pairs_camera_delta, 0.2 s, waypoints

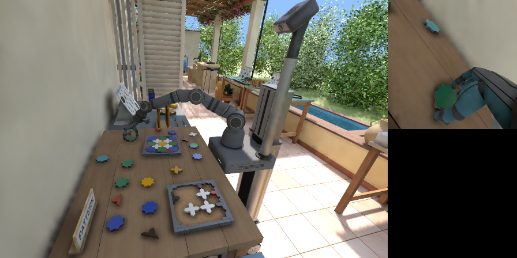R -390 55 1088, -7 90 43, -91 12 -40, 39, tips 13 4 105, 12 75 105, 5 36 62. Base. Camera 561, 7 -90 -43

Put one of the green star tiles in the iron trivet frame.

position x=+0 y=+0 z=+0 rotation rx=+0.0 ry=-0.1 rz=+0.0 grip=-4 thumb thumb_x=+0 thumb_y=+4 thumb_z=+0 index index_x=+1 index_y=-6 index_z=+0 middle middle_x=+0 middle_y=+0 middle_z=+0 | base forward=+0 left=+0 turn_left=+0.0
